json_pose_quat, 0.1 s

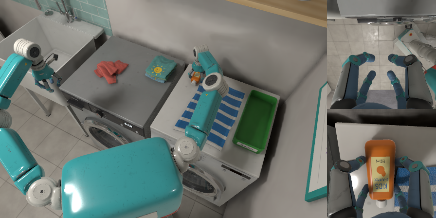R 585 -560 877, 11 -11 -99, -99 -7 -10, 77, tips 0 -47 123, 42 0 123, 0 43 123, -45 0 123. L 528 229 1101, 0 0 -100, 0 -100 0, 40, tips 0 27 123, 26 0 123, 0 -26 123, -26 0 123. Base. Camera -233 -76 1871, 53 -17 -83, -29 -96 1
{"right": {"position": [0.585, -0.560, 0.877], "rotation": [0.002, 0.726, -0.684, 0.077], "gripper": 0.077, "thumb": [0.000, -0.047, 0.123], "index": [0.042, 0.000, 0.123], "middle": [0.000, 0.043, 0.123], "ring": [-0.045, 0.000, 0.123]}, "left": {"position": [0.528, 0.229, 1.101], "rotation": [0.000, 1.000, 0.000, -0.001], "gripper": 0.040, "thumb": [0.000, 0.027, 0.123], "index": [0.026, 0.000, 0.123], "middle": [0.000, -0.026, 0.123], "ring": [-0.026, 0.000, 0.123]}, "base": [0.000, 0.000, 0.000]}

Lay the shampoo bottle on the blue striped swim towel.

{"right": {"position": [0.583, -0.558, 0.888], "rotation": [0.003, 0.726, -0.684, 0.077], "gripper": 0.062, "thumb": [0.000, -0.034, 0.122], "index": [0.019, 0.000, 0.117], "middle": [0.000, 0.019, 0.117], "ring": [-0.019, 0.000, 0.117]}, "left": {"middle": [0.000, -0.027, 0.123]}}
